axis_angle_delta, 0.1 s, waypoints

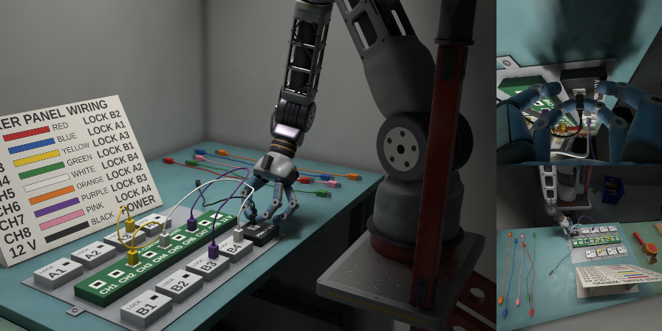R 633 -10 32, 7 51 -86, -99 11 -1, 47, tips 18 -31 130, 18 32 130, -18 13 145, -18 -11 144. Base. Camera 50 986 533, 50 -81 -31, -85 -53 1

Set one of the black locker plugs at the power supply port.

position: 0.0 0.1 -0.4; rotation: -0.91 0.38 -0.18 0.2; gripper: 4.6; thumb: 0.0 0.1 0.0; index: 0.0 0.0 0.0; middle: 0.0 -1.3 -0.6; ring: 0.0 1.2 -0.5
base: 0.0 0.0 0.0
